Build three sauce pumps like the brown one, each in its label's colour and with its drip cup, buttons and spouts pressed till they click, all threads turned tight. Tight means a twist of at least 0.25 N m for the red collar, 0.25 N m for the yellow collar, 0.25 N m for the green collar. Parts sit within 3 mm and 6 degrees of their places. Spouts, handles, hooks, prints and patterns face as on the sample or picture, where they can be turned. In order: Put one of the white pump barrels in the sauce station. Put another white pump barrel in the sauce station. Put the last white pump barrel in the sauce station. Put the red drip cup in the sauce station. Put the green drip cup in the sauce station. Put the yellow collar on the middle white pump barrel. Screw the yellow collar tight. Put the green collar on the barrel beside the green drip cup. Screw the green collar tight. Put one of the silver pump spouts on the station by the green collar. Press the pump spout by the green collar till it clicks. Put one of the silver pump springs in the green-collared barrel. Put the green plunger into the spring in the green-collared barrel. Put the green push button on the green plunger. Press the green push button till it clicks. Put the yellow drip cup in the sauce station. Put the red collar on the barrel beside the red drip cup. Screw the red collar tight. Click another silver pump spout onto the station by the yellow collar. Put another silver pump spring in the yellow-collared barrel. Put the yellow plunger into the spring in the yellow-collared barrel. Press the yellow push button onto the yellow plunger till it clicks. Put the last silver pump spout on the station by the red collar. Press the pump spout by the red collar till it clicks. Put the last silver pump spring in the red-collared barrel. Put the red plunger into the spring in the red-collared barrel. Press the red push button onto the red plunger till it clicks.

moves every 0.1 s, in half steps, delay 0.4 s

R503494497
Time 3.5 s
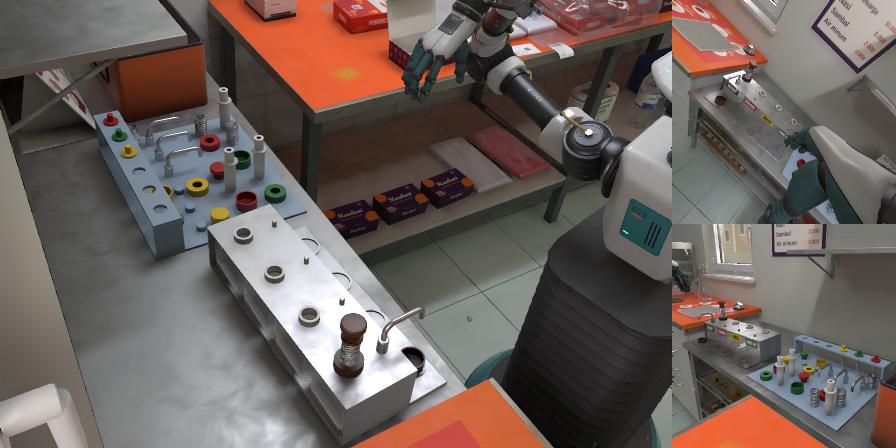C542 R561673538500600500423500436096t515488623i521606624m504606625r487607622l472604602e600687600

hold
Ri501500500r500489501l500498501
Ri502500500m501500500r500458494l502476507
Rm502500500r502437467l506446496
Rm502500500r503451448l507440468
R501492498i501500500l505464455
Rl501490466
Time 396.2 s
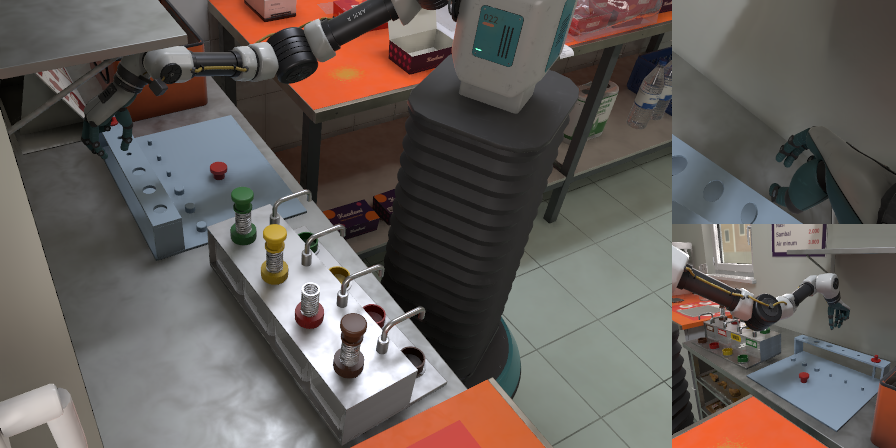C542 R396720546500600500412501452028t515525624i524568626m507568625r490540566l479539559e489686591

R472508614501522502500m500501500
R472512612501524502500
R474518607500522500500
R481522587500516500500
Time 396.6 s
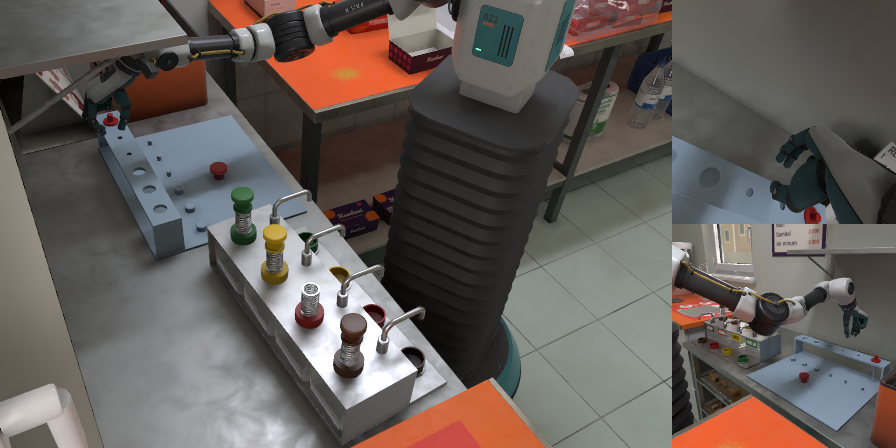C542 R389722569500600500406500467026t515526624i523568625m507568625r490540566l479539559e487682606

R488522560500510500500
R496514528
hold
R506496498502500501500
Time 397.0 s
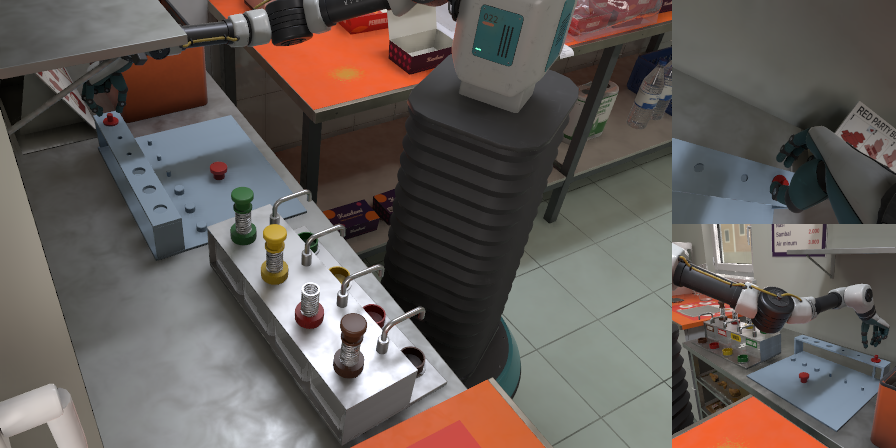C542 R383727590500600499402500481027t515526624i523568625m507568625r490540566l479539560e486677611

hold
hold
R506510500
R506524500
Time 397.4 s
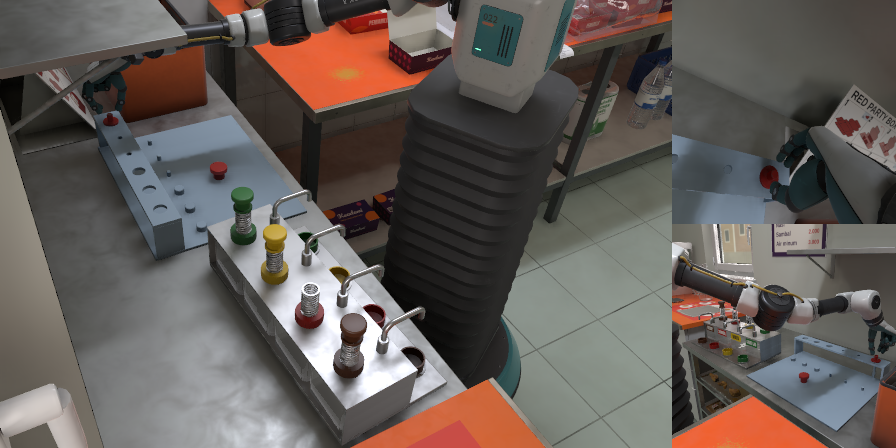C542 R382729593500600500401500483027t515526624i523568625m507568625r490540566l479539560e486677610

R506528498
R506520498t500505500i500496500m500495500
R506510498
R507502502i500496500m500495500
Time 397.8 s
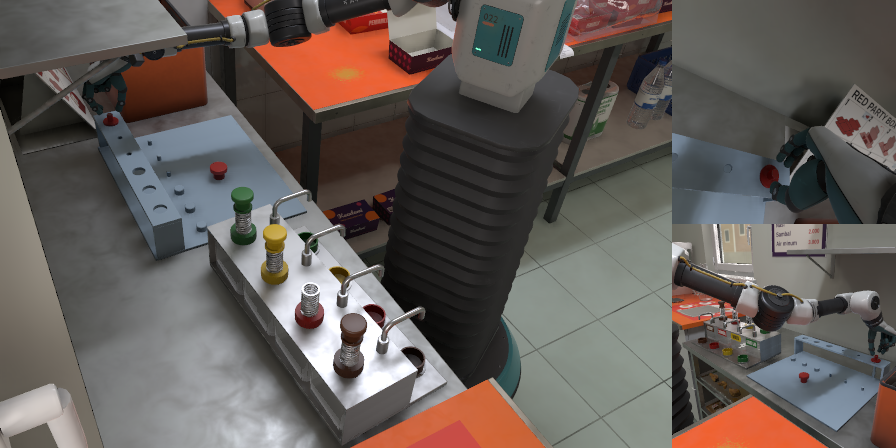C542 R382732594500600500402500483027t515526624i523568625m507568625r490540566l479539560e486678608

Rt500504500i500496500m500495500
R506496500i500496500m500495500
Rt500504500i500496500m500495500
Rt500499500i500501500m500495500
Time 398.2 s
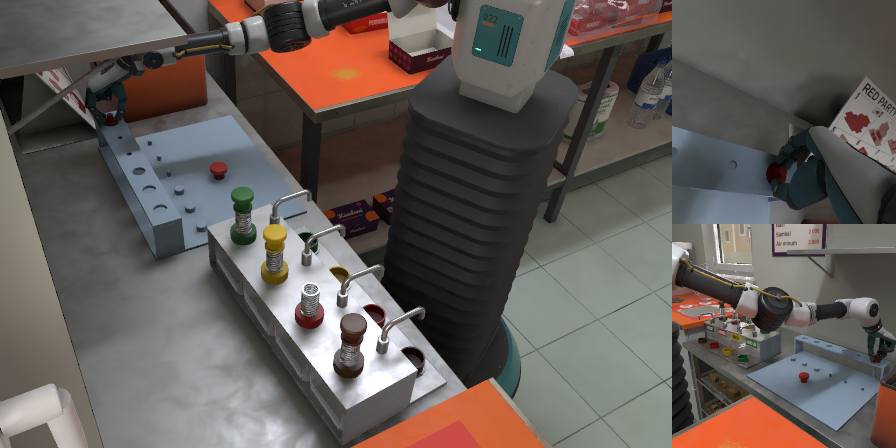C542 R382735593500600500402500483018t515531624i523564625m507563625r490540566l479539560e486679606

Rm500495500
Rm500495500
Rt500506499i500497499m500499499r500500499l500500499
Rt501511497i499494499m499498498r500500497l500500497
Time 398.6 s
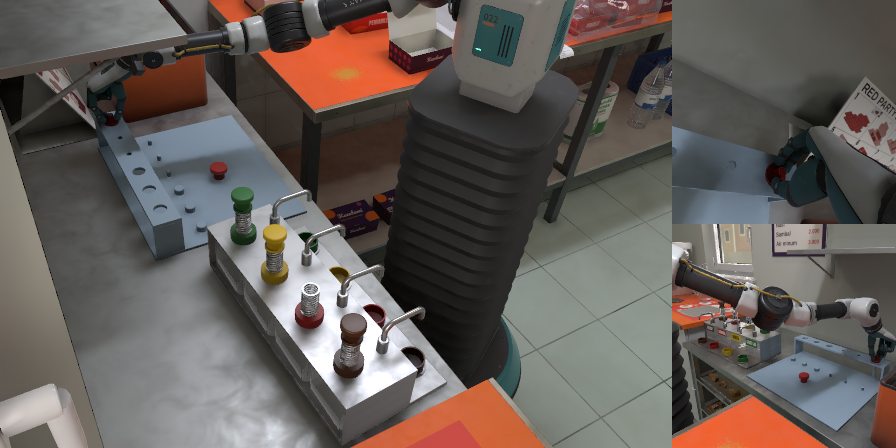C542 R382735594500600500401500483012t515532625i524562626m507557625r490540566l479539560e486679605

Rt501511497i499494499m499497498l501500497
Rt500509497i499495499m499495497r500500497
Rm500494497r500500497l501501498
R506486500t500508498m500495498r500500497l501500498
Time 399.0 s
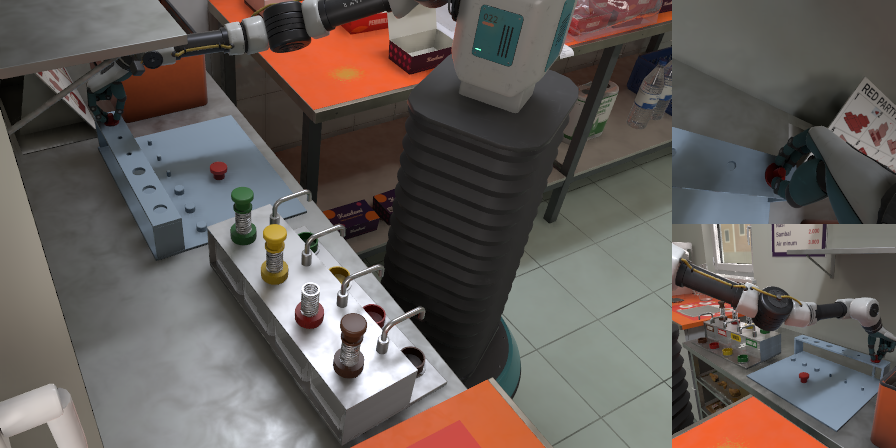C542 R382735594500600500401500483008t516535624i523560625m506555625r490540565l478539559e486679605

R506468500t500509497i500495498r500500497l500500498
R506450500t500510497r500500497l500500498
R506440500i499494498l500500498
R506436500t500511497m500495498r500501498l500501498
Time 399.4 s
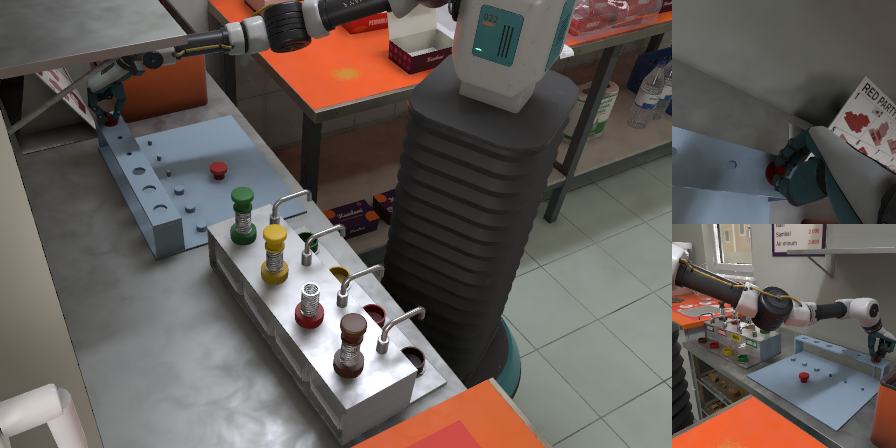C542 R382735594500600500401500483005t516536623i523559625m506554624r490540561l479540555e486679606

R506436500l500501498
R506440500r499501498
R506446498
R510454485499496502500
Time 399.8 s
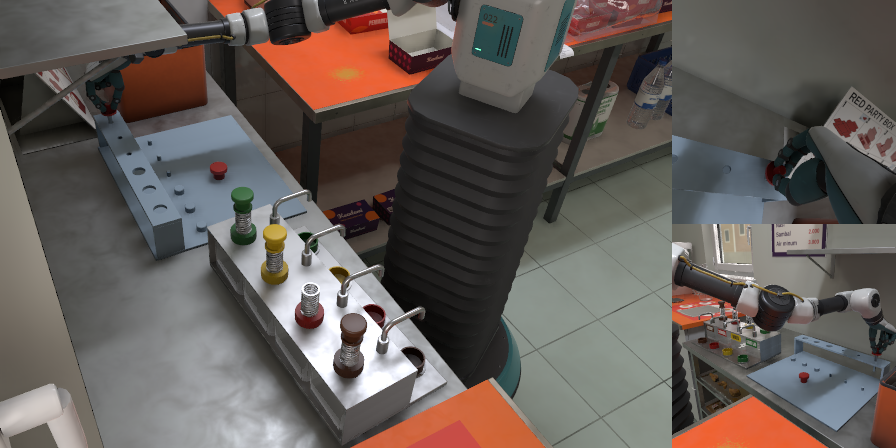C542 R382725593500600500401500483004t516536624i523559625m506554624r491540558l479540553e486676612

R518464462500492506500t500511496r500502499l500501499
R534472436500486508500
R544472415501480510500
R556470405501474510500
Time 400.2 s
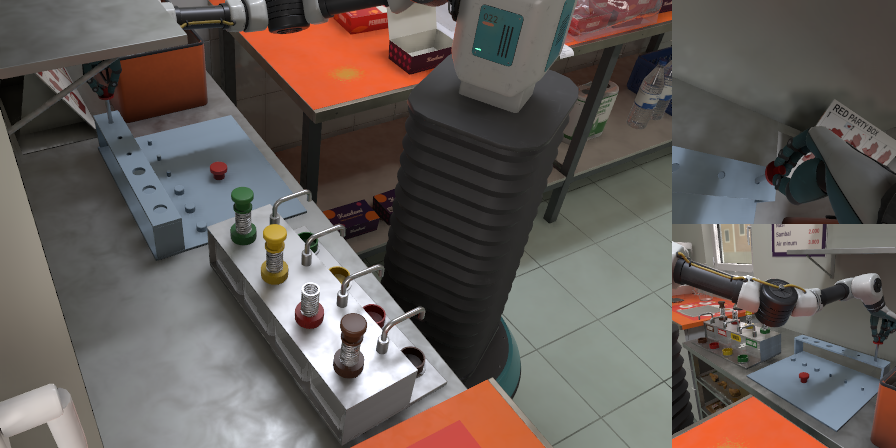C542 R382714592499600500402499482004t516537624i523559625m506554625r490541557l479541551e485672616

R564472403500472508500
R569474407500470506500
R572474409499470504500
R575474412499470504500
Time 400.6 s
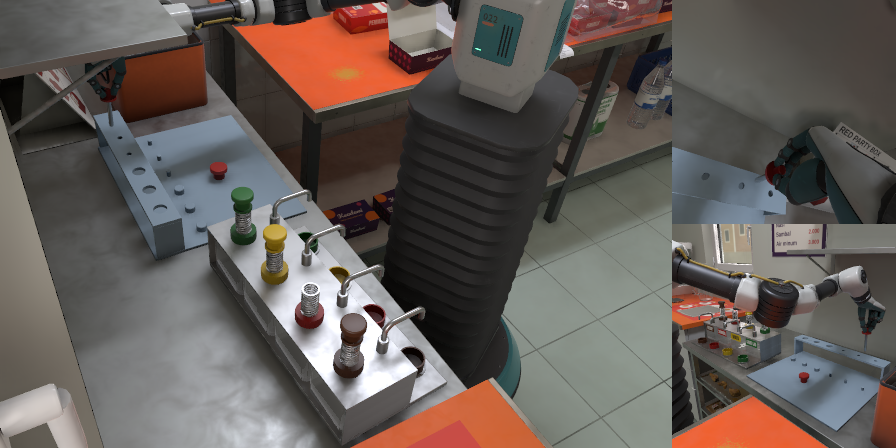C542 R390709577492600500405493469004t516537624i523559625m506554625r490543556l478542551e488670624

R575474412499468504500
R575474414499468502500
R577474413499468502500
R578476415501468502500
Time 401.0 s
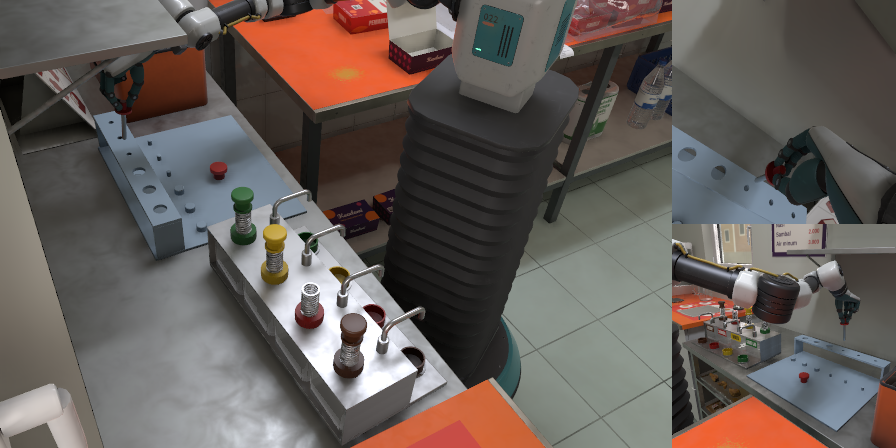C542 R404705558488599499414489450004t516537624i523559625m506554625r490543556l478542551e488667628

R577476413501466502500
R575474414501466502500
R577474413501466502500
R575474412501464502500
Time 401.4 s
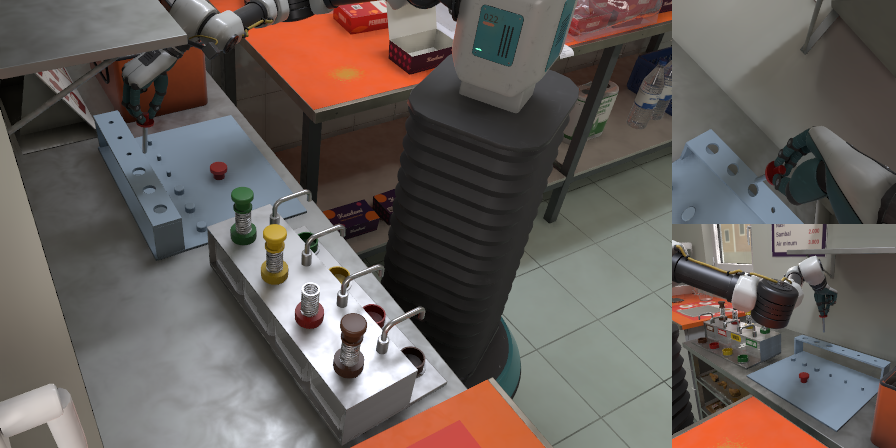C542 R419700541487599496428487432004t516537624i523559625m506554625r490543556l478542551e489674624

R573474413501464504500t499510496i499493497m500496498
R572474411503464503500
R572472409502464501500
R569472407502464501500
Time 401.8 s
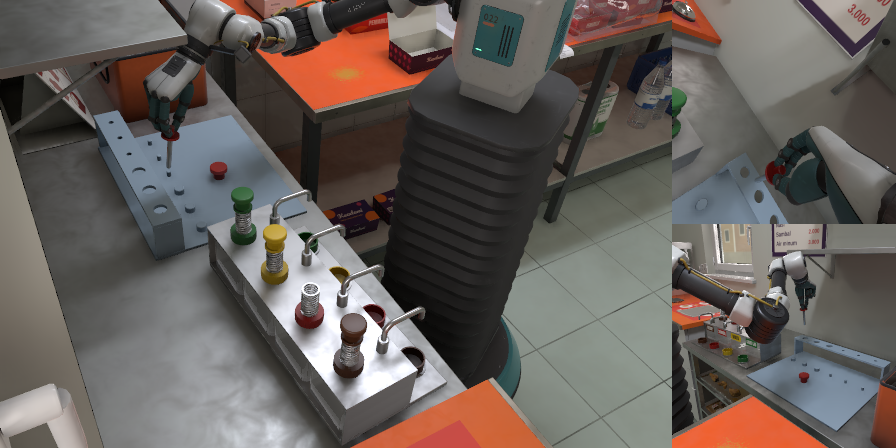C542 R435696524486599493447487417004t516537624i523559625m506554625r490543556l478542551e492688607

R567472408503462503500
R565472407505462503500
R565472407504462501500
R565472407506462500500
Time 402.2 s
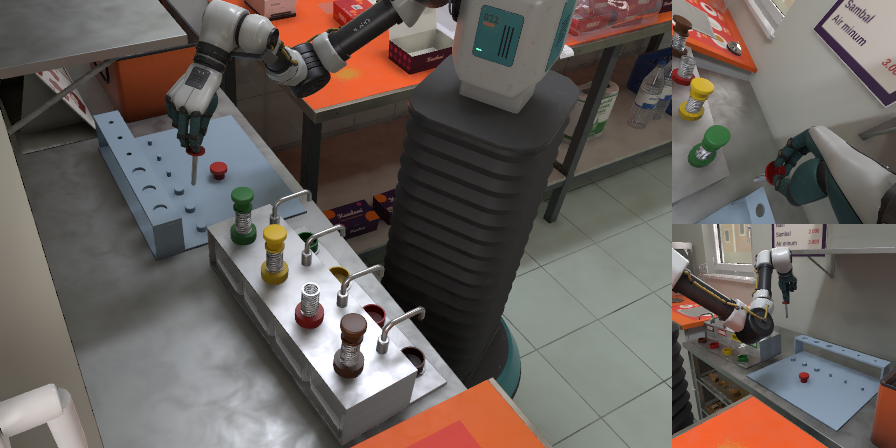C542 R449691505487599491470487406004t515536623i524558624m507554625r490543556l478542551e498697582

R561474408505462503500
R561476408504462501500
R562478410506462500500
R562482412506462498500
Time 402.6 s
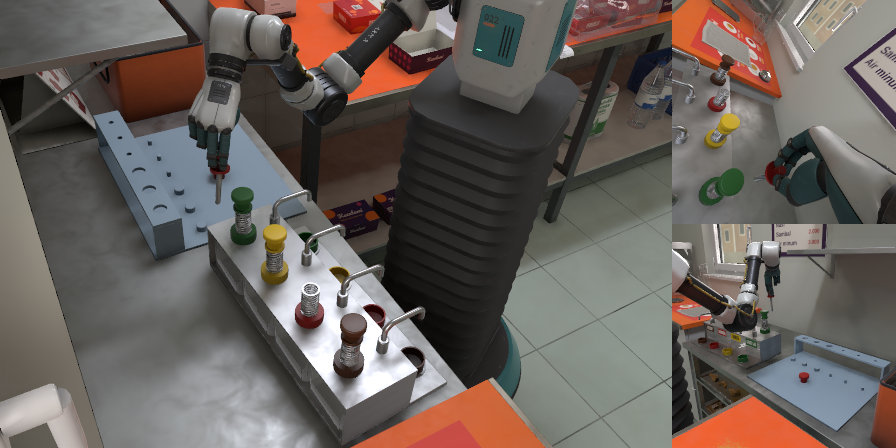C542 R462686486488599491496491400004t515536623i524558624m507554625r490543556l478542551e506694556

R566486412506462498500
R569492416507462496500
R576498418507462496500
R580510425507464494500
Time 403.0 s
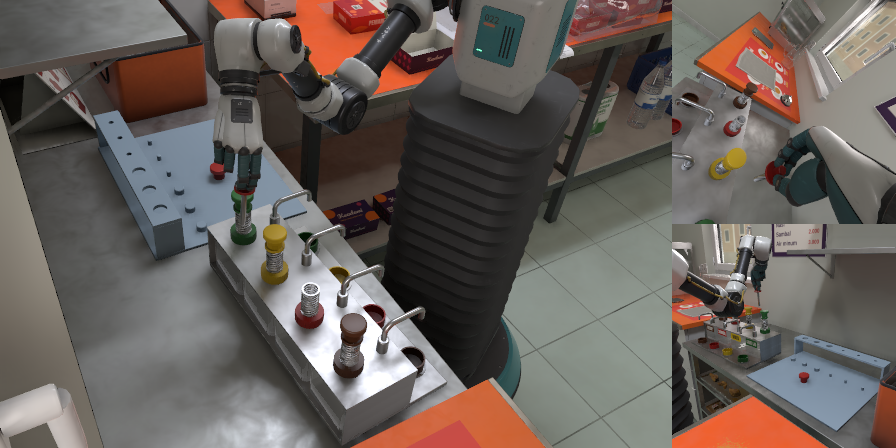C542 R475682467490599493524495403004t515536623i524558624m507554625r490543556l478542551e515684537

R583524433508464491500
R573532448506468492500
R551534467505476495500
R527528486501486498500
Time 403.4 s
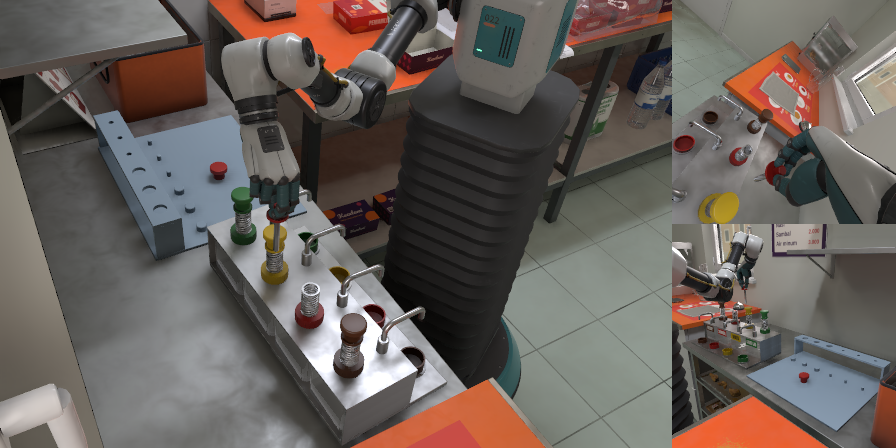C542 R490683451495600496549499413004t515536623i524558624m507554625r490543556l478542551e522672525

R512512497499494498500
hold
hold
R504496501
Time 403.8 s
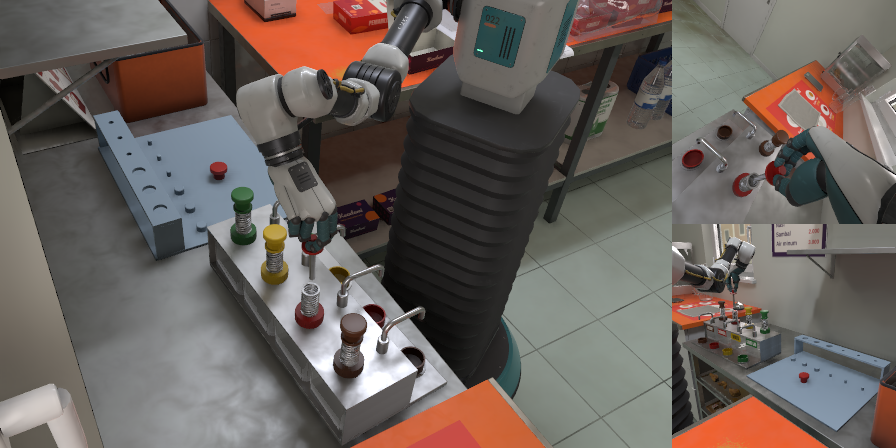C542 R501690443500600500564500423004t515536623i524558624m507554625r490543556l478542551e526666521

hold
hold
R502504499500500506500
R499512498500500508500
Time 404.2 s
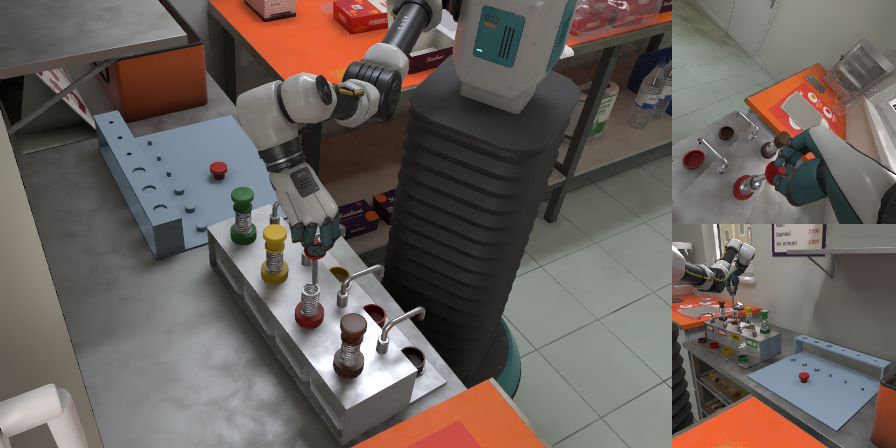C542 R501691443500600500564499423004t515536623i524558624m507554625r490543556l478542551e526666521

R501522498t501511497
R500528500501500504500
R502532501
R502528501
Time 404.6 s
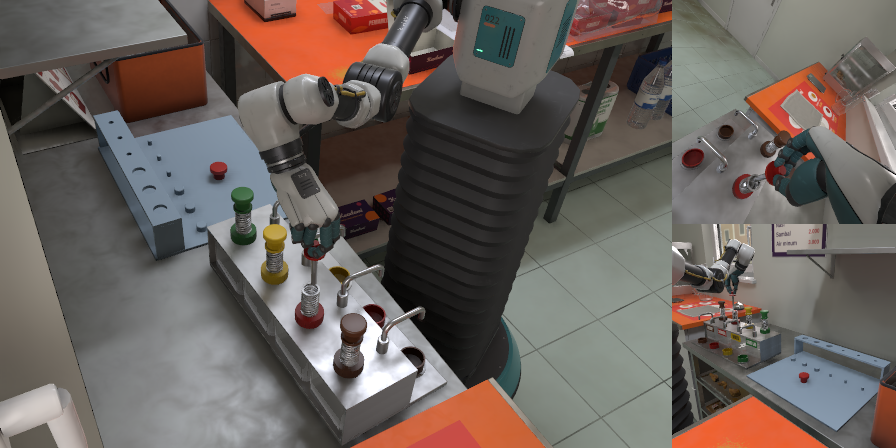C542 R501692443497600500564501423004t515536623i524558624m507554625r490543556l478542551e527667521

R504522501
R503516503
R503512503
R502512501
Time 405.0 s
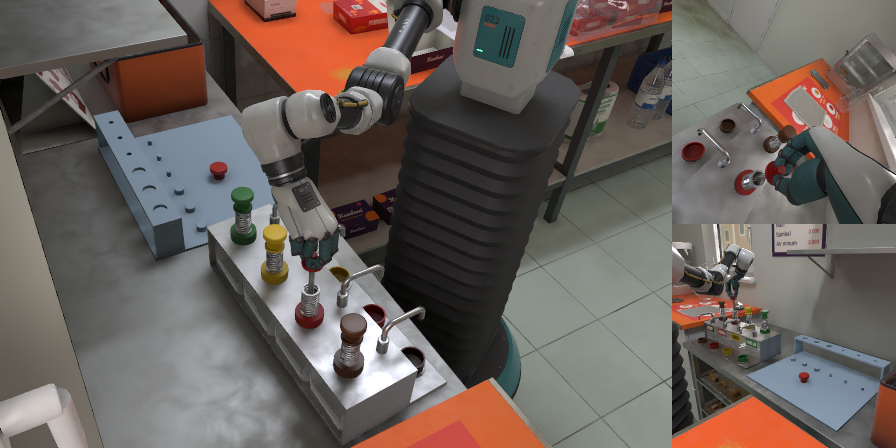C542 R500699442496600500564503423004t515536624i524558624m507554625r490543556l478542551e528670521

hold
hold
hold
R504516501
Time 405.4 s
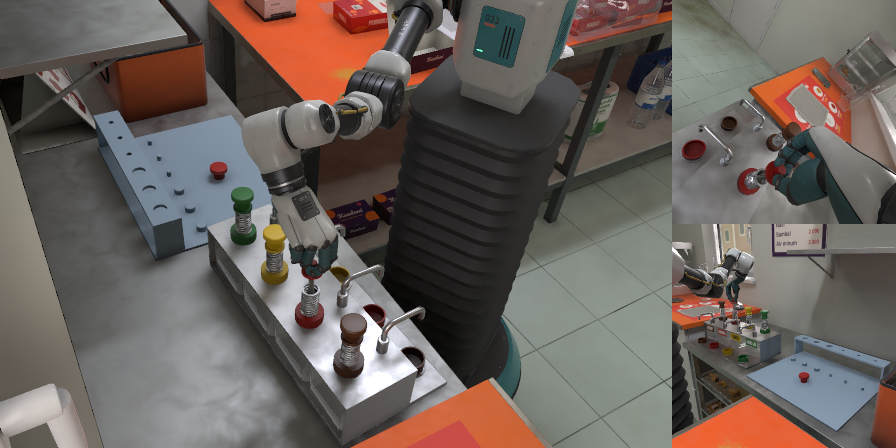C542 R500702442496600500564503423004t515536624i524558624m507554625r490543556l478542551e528671522

R504532501
R504544501
R502542501
R502534501
R504524501t500509497i499495498m500498499
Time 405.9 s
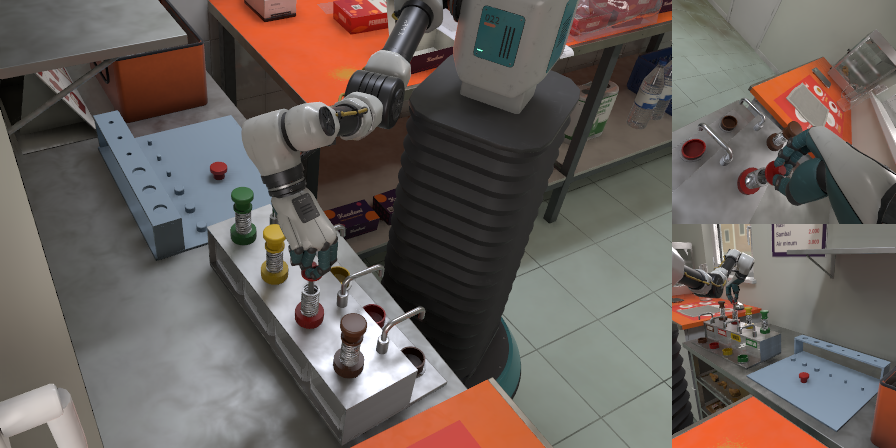C542 R500704442496600500564503423004t515536624i524558624m507554625r490543556l478542551e529672522

R504514501t500503499i500498500m500499500
R504508501t500499500i500501500m500501500
Rt500497500i500503500m500503500
Rt500495500i500506500m500505500
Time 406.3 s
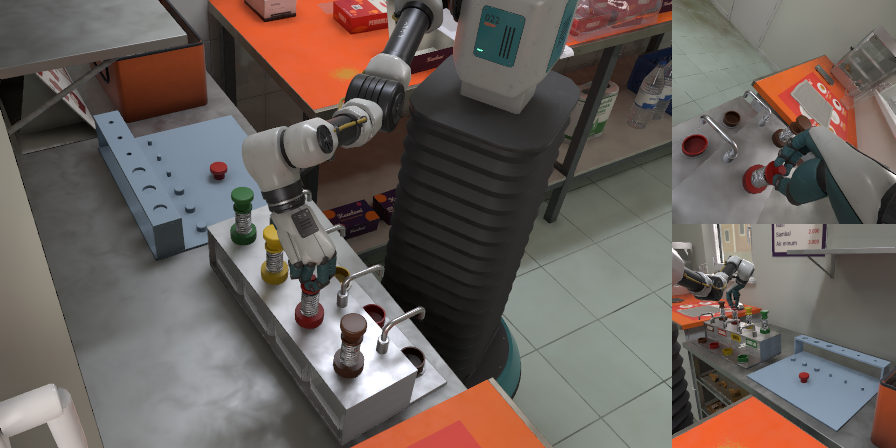C542 R500712442496600500564503423004t515536624i524558624m507554625r490543556l478542551e529674523

Rt500491500i500511501m500513500r500498504l500499504
Rt500490501i500513502r500499504l500499503
Rt500494501i500513502m500510501r500498507l501498505
Rt500499500i500513502m500504501l500500503
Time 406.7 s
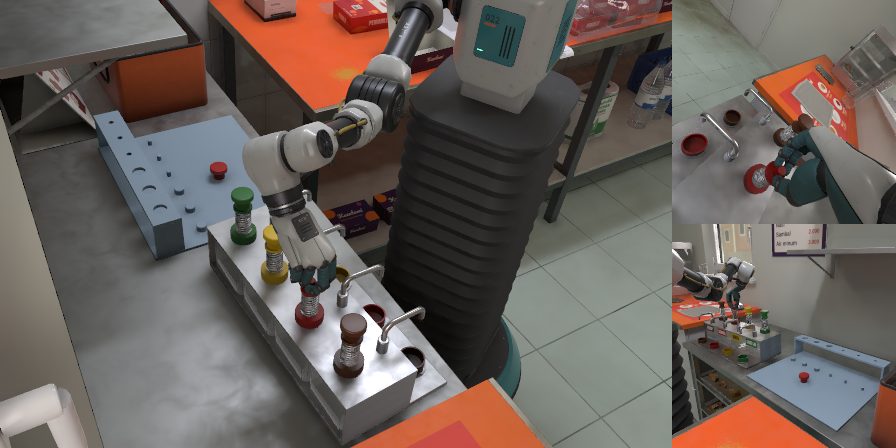C542 R501712442496600500564503423008t515534624i524559624m507556625r490543556l478542551e529674523

Ri500504501m500501501r500499505l500500503
R502498501i500494500r500500502l500500502
R503478503t500501500i500492500m500502502r500500502
R502458506t500491500i500504499m499513502l500500501
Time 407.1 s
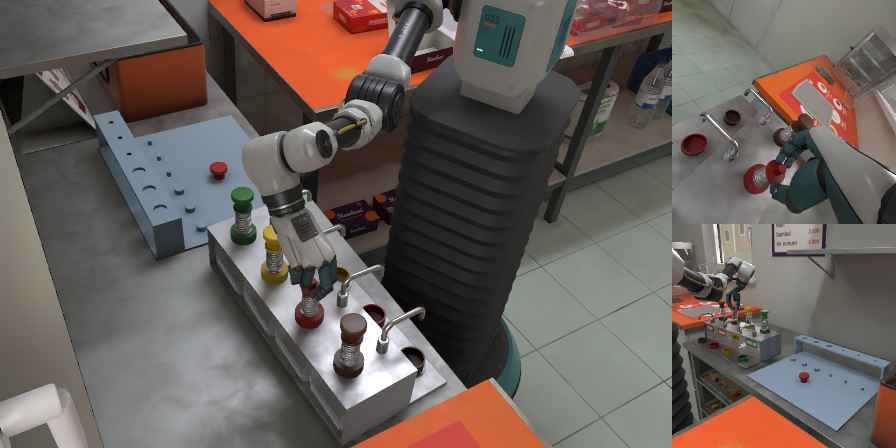C542 R500713442496600500564502423029t515525624i524572625m507567624r490541562l478540555e529675523

R496446516t500486501i500513500m499517501l500500501
R489454534498502499500t500487500i500512500m500512500
R475466565497506497500m500504499
R464474591496510495500
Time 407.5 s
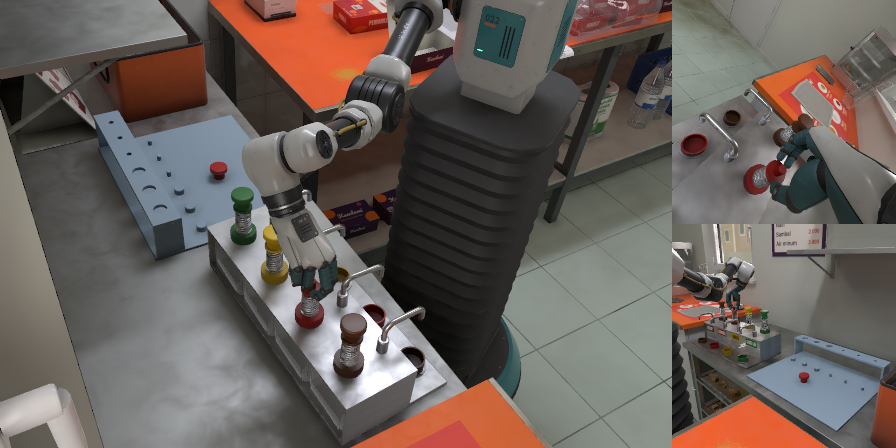C542 R500711443496600500564503423027t515526624i524569626m507568625r490540566l478540558e529674523

R456480608496512495500l501499501
R455484613496512495500
R457490612499510496500
R459496612499508496500
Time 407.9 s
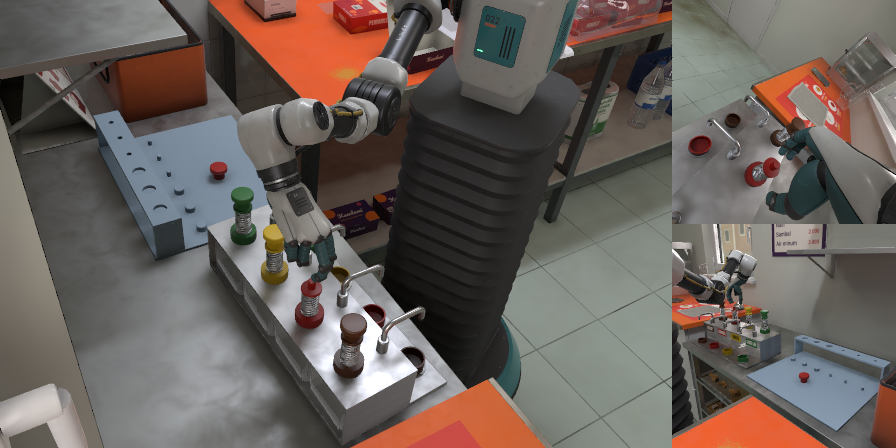C542 R496703451497600498562501421054t515512624i524582625m506582625r490540566l478540559e525683529

R460502613499506496500
R462508613
R463516612499498498500
R467524611499494498500
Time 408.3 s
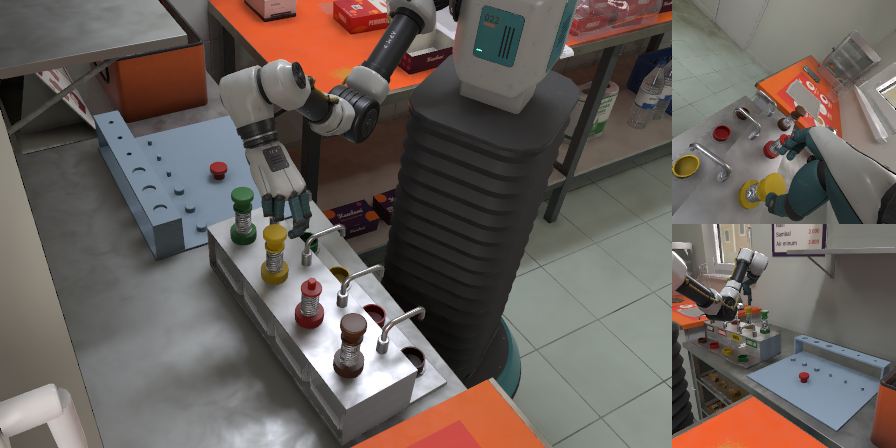C542 R487700474500600496556497417055t515512624i524582625m506582625r490540566l479539560e515694546

R471534608502490499500
R472540606502486501500
R475548603502484501500
R475552603502482501500
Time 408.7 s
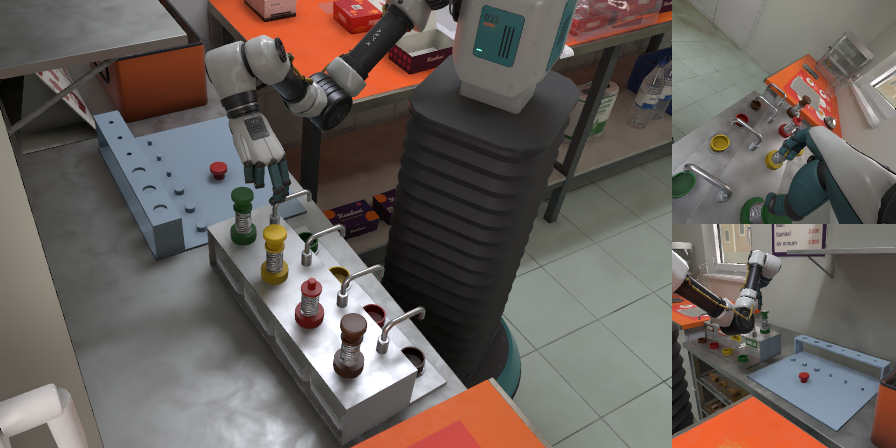C542 R478703496501600495555495417055t515512624i524582625m506582625r490540566l479539560e502699573

R476556598502482501500
R473558595502482501500
R469562594502484499500
R464560593502488499500
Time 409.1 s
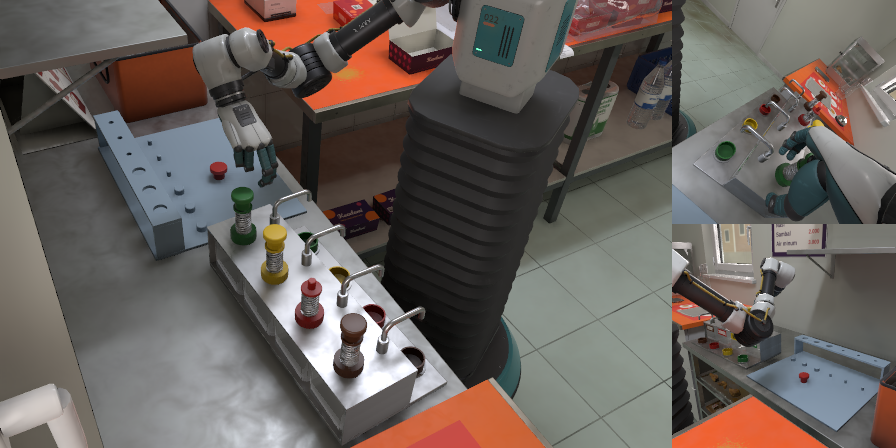C542 R472712518500600496563497422055t515512624i524582625m506582625r490540566l479539560e495694600

R460556595502492499500
R458554593500494500500
R457550596500494500500
R457546596502494499500
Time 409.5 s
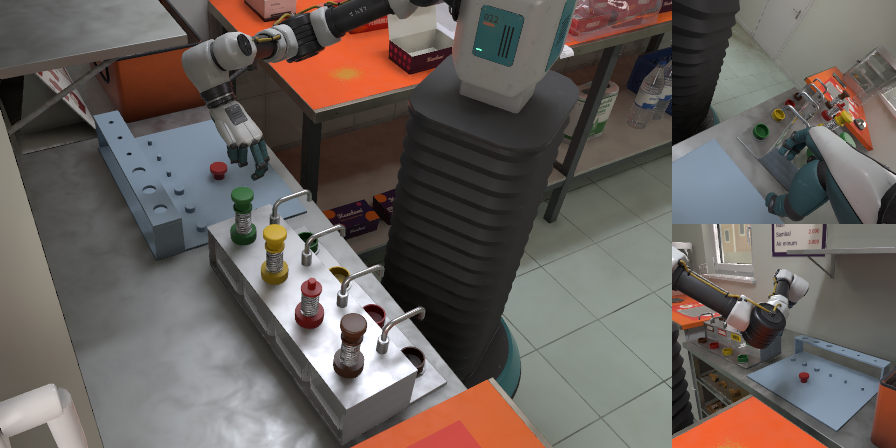C542 R465725538500600497572498430055t515512624i524582625m506582625r490540566l479539560e492685618

R454544594504494501500
R458546587
R473544564502498501500
R484538540
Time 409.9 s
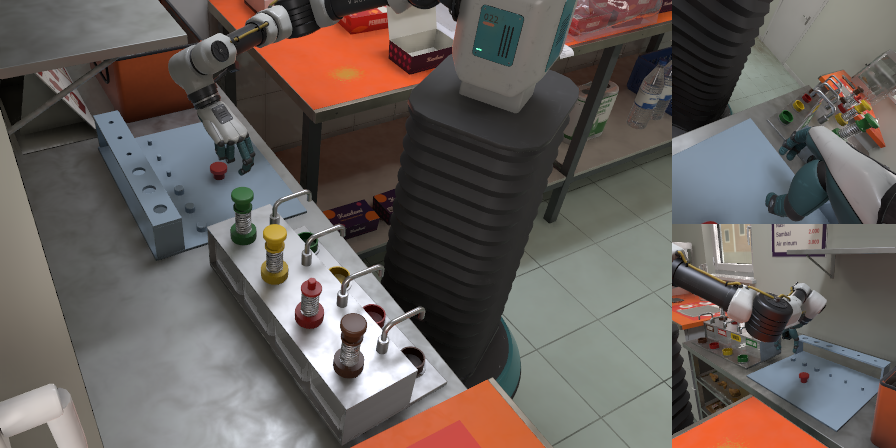C542 R456737557501600498575498434055t515512624i524582625m506582625r490540566l479539560e492677626

R494520516
hold
hold
hold
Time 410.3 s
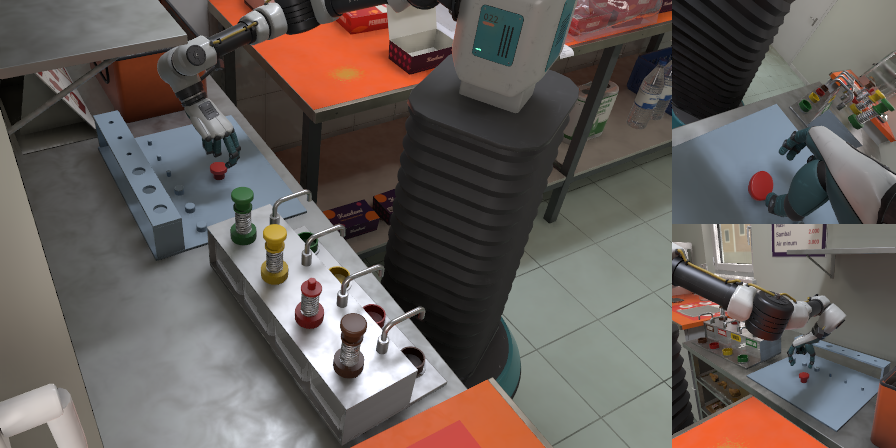C542 R447746573501600499576499435055t515512624i524582625m506582625r490540566l479539560e492679625

hold
hold
R503498497
hold
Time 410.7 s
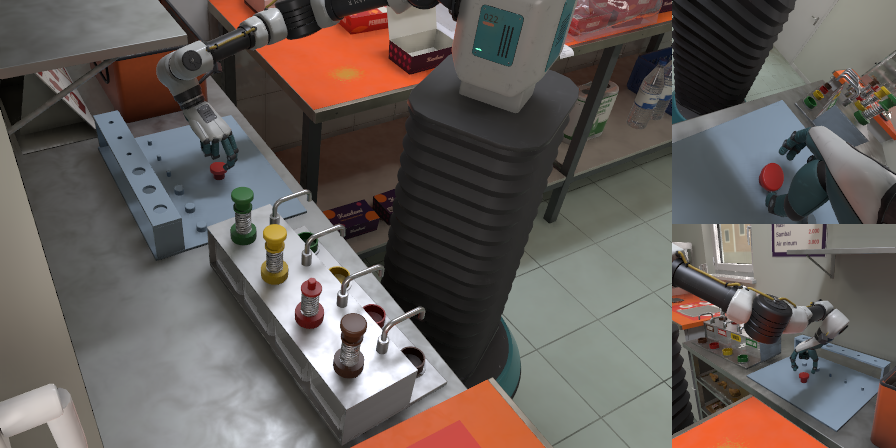C542 R447748574501600500576499436055t515512624i524582625m506582625r490540566l479539560e492680625

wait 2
R500508500501500502500
R498522501
R500526500
R502520499t500506500i500494500m500494500
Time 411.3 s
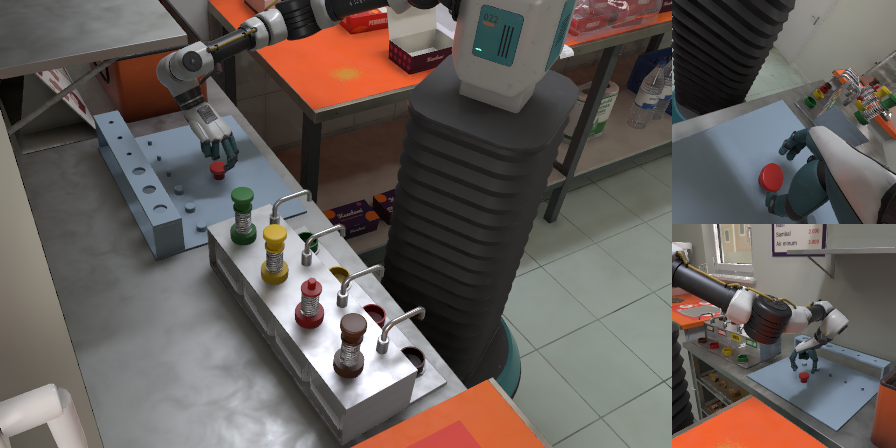C542 R447748574501600500576499436055t515512624i524582625m506582625r490540566l479539560e493680624

R504512501t500512500i500488500m500488500
Rt500512500i500488500m500488500
R502498499t500509500i500494500m500495500
Rt500503499i500497499
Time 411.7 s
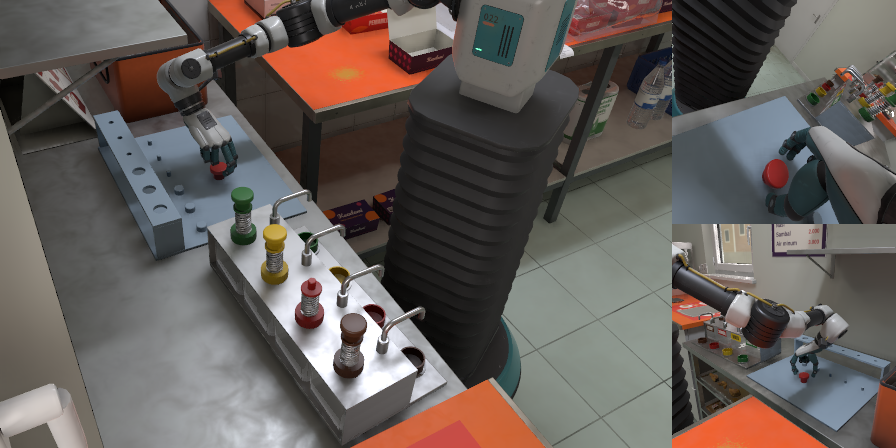C542 R446753574500600500576500436052t515513624i524580626m506581625r490540566l479539560e494684621

Rt501516496i499491498m500493497r500500498l500501498
Rt503528491i498485496m500486495r500500497l501500497
Rt503532489i498483495m500485494r500500497l501500497
Rt503532489i498481495m500483494r500500497l501500498
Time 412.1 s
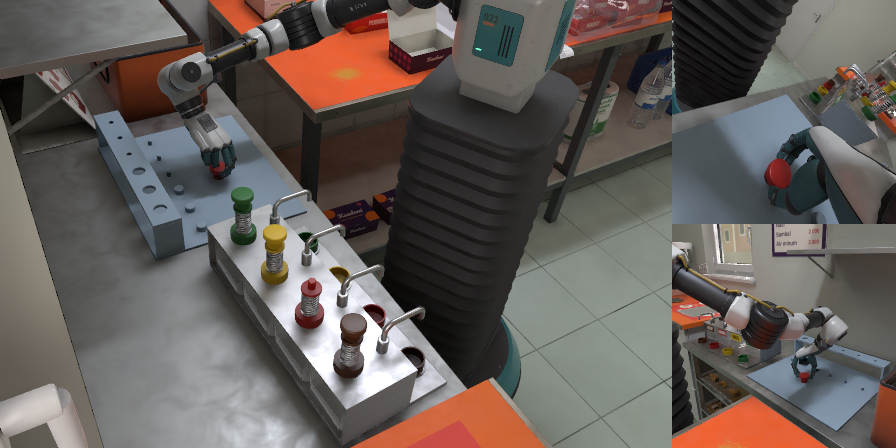C542 R446754574500600500576500436036t515520625i524572626m506572626r490540566l479539560e494685621

Rr500500497l500500498
Rr500500497l500500498
Rt503532489r500500497l500500498
hold
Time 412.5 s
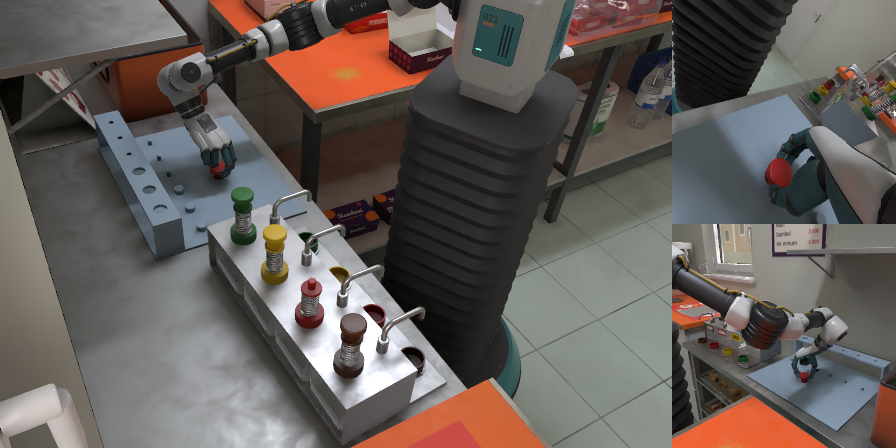C542 R446755574500600500576500436033t515522624i524571625m506571625r490540563l479539556e494685621

Rt504533489r500501497l500501498
hold
hold
R505484496500498500500r499501499l500501499
R509470489
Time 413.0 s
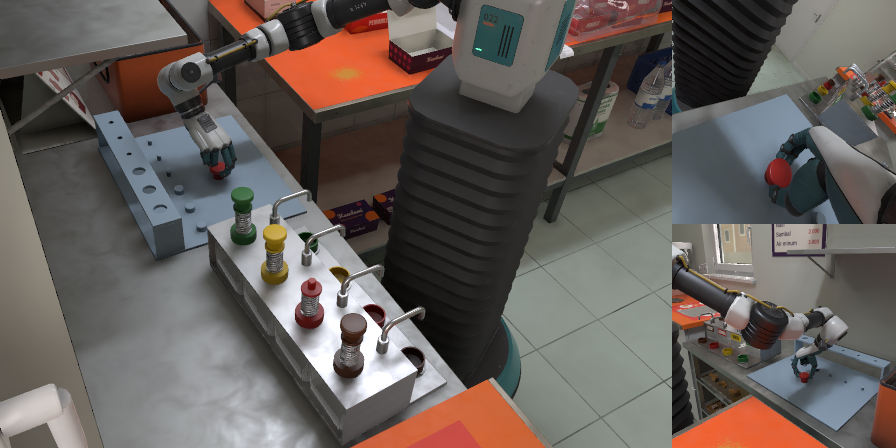C542 R446755574500600500576500436033t515522624i525570625m507571625r490540559l479540554e494685621

R522460467501500502500
R536458444501504502500r500502499l500501499
R547452424500512500500
R552448414500518500500
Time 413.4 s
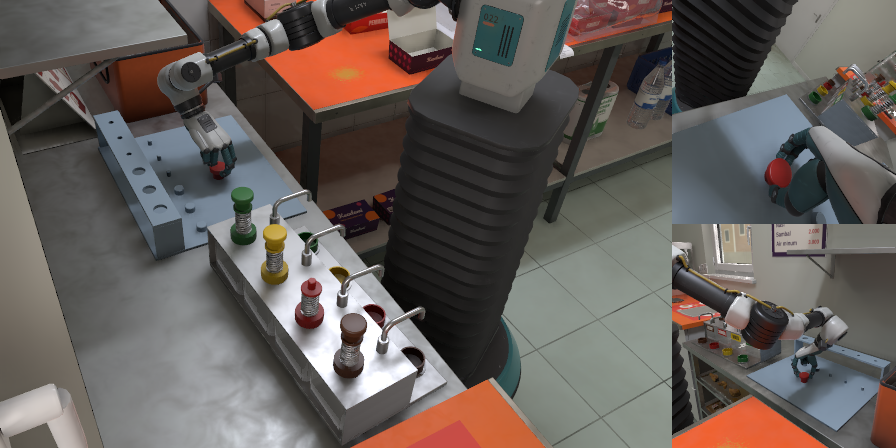C542 R446753574500600500577500436033t515522624i525570625m507571625r490541557l478541552e493684622

R554446412500520500500
R554446412498522501500
R552444412498522499500
R554444414498522499500
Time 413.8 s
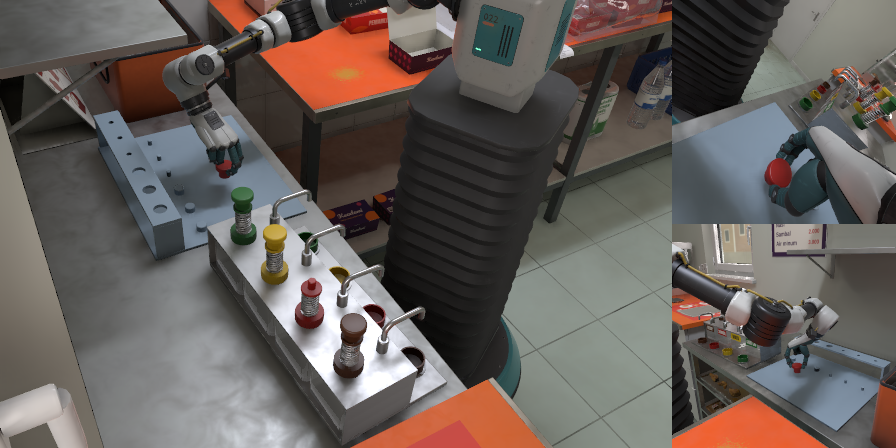C542 R454744562499600500573501432033t515522624i525570625m507571625r490543556l478542551e493680626

R554440414498522499500
R555438416498520499500
R551434417498518499500
R550432419496514499500
